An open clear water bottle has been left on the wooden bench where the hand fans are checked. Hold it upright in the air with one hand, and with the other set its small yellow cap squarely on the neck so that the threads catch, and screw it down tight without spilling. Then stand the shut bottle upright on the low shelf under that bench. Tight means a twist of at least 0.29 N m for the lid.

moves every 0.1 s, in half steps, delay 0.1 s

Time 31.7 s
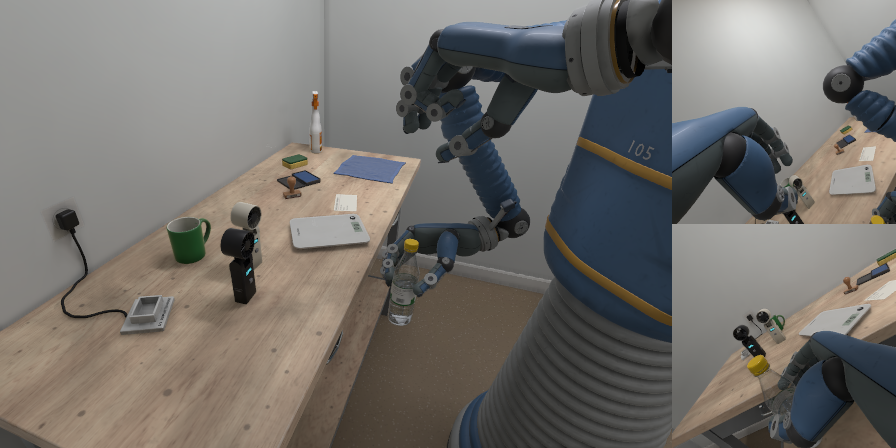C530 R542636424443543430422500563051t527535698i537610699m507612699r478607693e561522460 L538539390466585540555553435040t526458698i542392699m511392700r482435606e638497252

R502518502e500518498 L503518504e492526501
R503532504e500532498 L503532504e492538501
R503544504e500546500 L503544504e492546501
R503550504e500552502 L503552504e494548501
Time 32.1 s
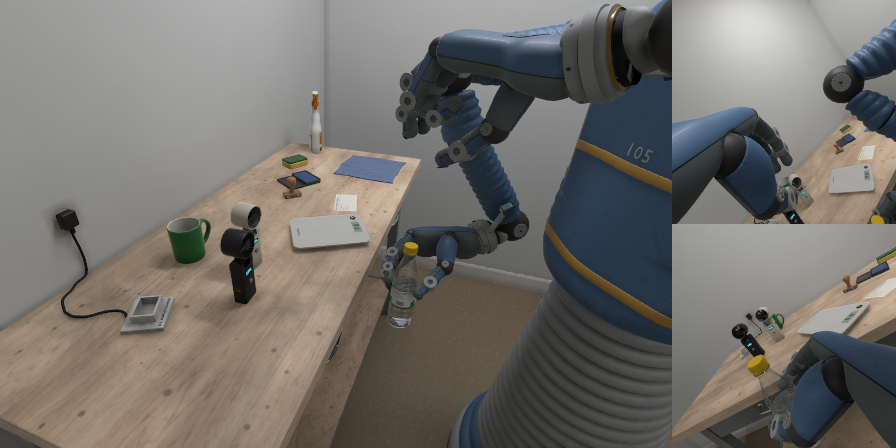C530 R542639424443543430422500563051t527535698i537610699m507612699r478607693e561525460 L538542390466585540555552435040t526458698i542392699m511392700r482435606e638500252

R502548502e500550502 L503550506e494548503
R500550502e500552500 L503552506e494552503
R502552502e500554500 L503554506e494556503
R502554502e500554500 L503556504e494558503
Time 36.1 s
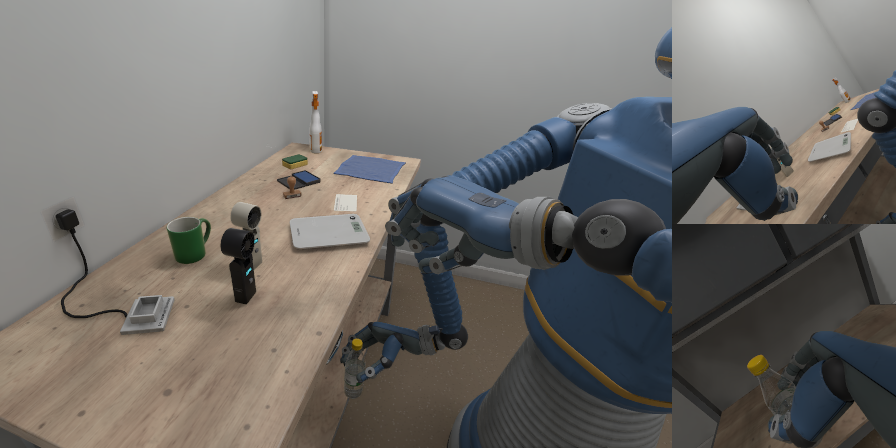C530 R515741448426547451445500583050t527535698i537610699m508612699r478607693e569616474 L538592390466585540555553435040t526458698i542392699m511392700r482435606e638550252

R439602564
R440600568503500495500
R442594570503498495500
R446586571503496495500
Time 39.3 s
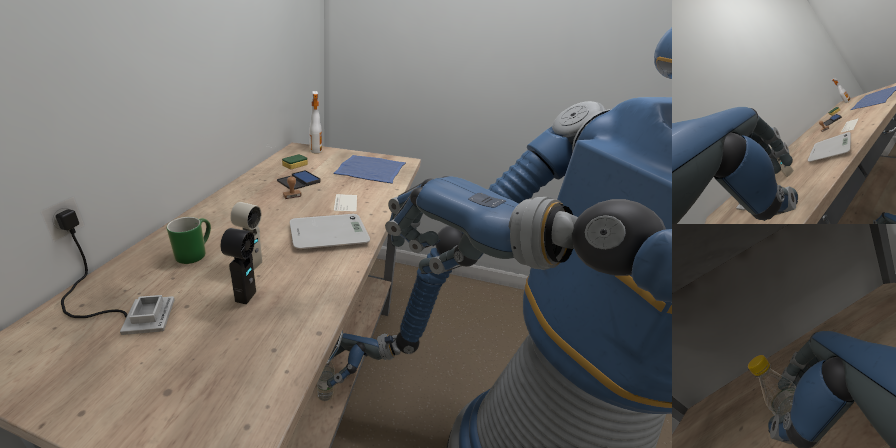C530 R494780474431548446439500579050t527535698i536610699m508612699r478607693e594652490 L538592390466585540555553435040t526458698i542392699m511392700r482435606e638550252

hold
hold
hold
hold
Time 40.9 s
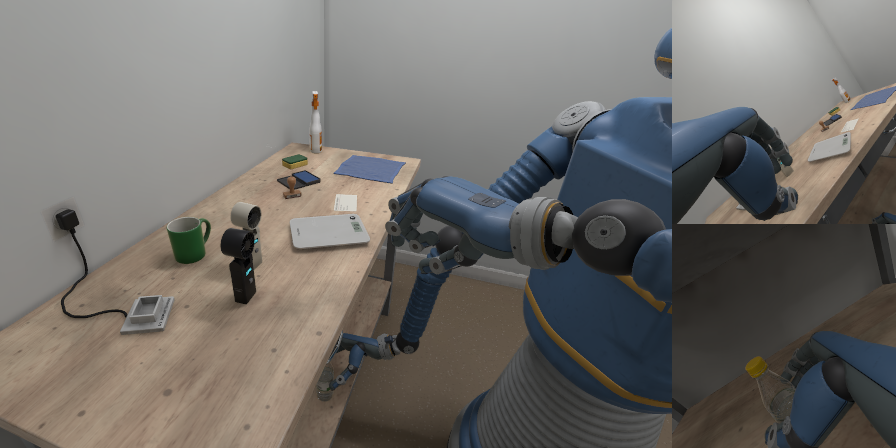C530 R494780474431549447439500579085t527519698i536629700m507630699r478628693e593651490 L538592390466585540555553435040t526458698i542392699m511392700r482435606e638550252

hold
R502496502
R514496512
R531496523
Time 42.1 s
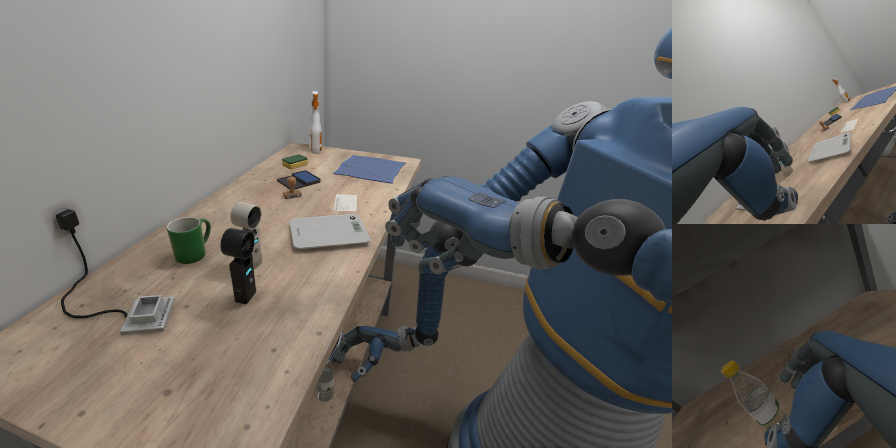C530 R516780483431549447439499579086t527519698i537630700m507631699r478632693e589647494 L538592390466585540555553435040t526458698i542392699m511392700r482435606e638550252

R532498488
hold
R506498497
hold
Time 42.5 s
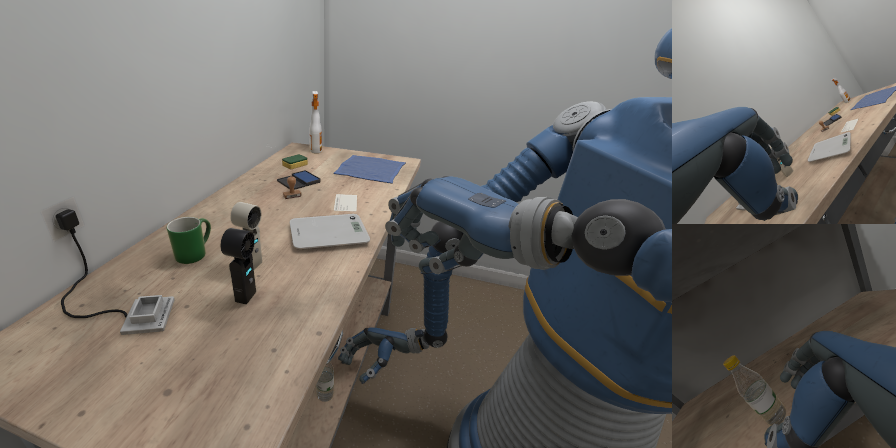C530 R521780481431549447439499579086t527519698i537630700m507631699r478632693e590648493 L538592390466585540555553435040t526458698i542392699m511392700r482435606e638550252

hold
hold
hold
hold
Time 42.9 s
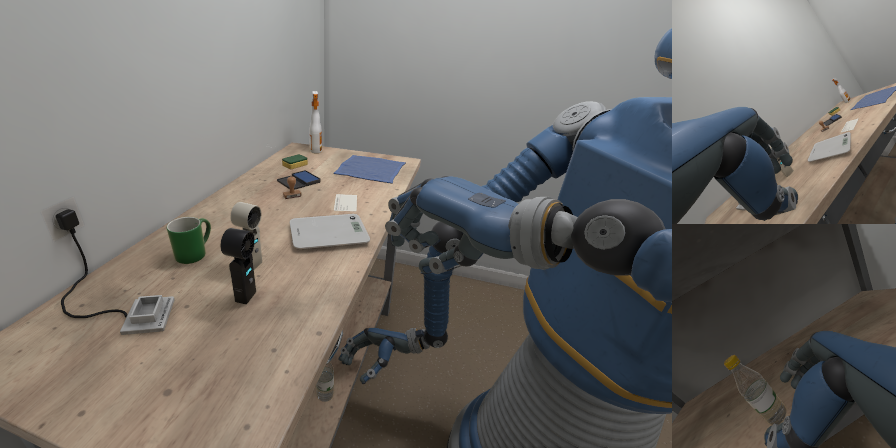C530 R521780481431549447439500579086t527519698i537630700m507631699r478632693e590648494 L538592390466585540555553435040t526458698i542392699m511392700r482435606e638550252

hold
hold
hold
hold
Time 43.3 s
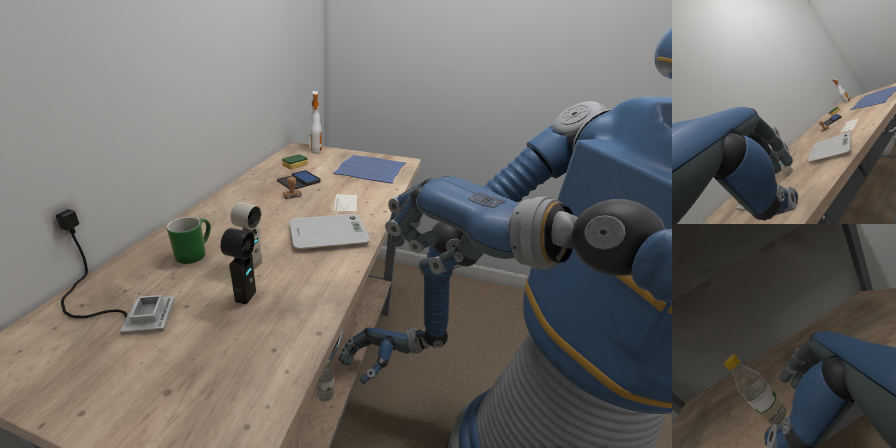C530 R521780481431549447439500579086t527519698i537630700m507631699r478632693e590648494 L538592390466585540555553435040t526458698i542392699m511392700r482435606e638550252

hold
hold
hold
hold
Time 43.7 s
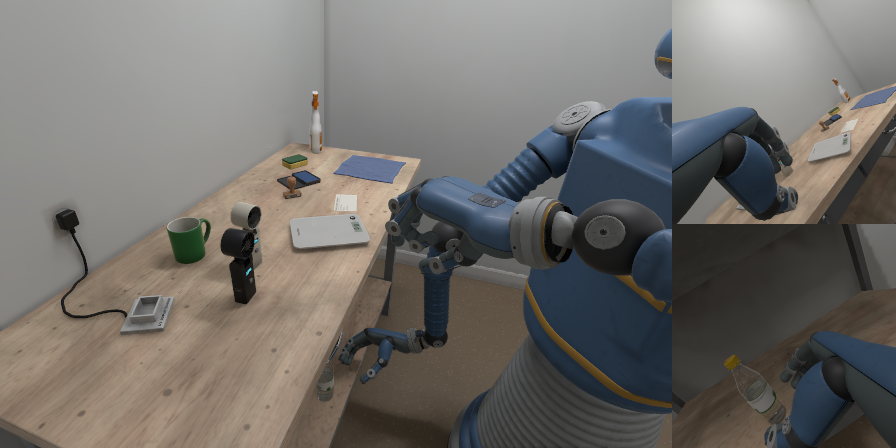C530 R521780481431549447439500579086t527519698i537630700m507631699r478632693e590648494 L538592390466585540555553435040t526458698i542392699m511392700r482435606e638550252

done
